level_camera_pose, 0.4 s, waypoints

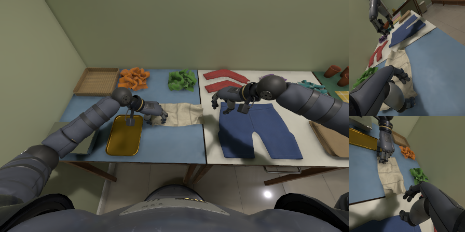R 200 502 360, 0 100 0, -70 0 71, 30, tips 15 24 124, 24 69 126, 6 70 125, -10 40 66, -21 39 60. L -88 600 351, 0 100 0, -98 0 -21, 43, tips 15 -18 124, 24 -76 125, 6 -76 125, -10 -40 66, -21 -39 60. Base. Head 0 57. Camera 615, 0 84 54, 100 0 0
R550626340500600500430500571030t500500500i500500500m500500500r500500500l500500500 L478650338500600500402500479043t500500500i500500500m500500500r500500500l500500500 B500500500 E500500

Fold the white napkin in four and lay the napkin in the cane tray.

R550626340500600501430499571030l501500500 L478647338500600500402500479043l501500499 E500498
